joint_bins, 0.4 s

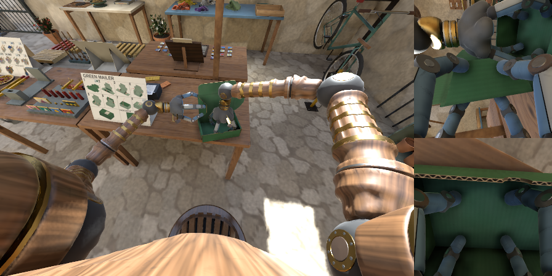R joints 22 89 -112 90 89 -67 3, 691 -28 821, 0 0 -100, 41 91 1, 100, tips 0 -59 179, 59 0 179, 0 60 179, -60 0 179. L joints 67 50 -89 98 121 -47 -28, 717 109 963, 30 -94 -17, -71 -10 -70, 67, tips 0 44 178, 45 1 179, 0 -43 178, -42 0 179. Torso joints 308. Base. Camera 105 9 1541, 56 6 -83, 10 -99 0

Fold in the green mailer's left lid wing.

128 128 128 128 128 128 128 133 128 128 128 129 128 127 128 128 128 128 128 128 122 128 130 126 127 130 129 73 128 124 128 124 128 128 128 132 128 133 128 128 128 128 128 128
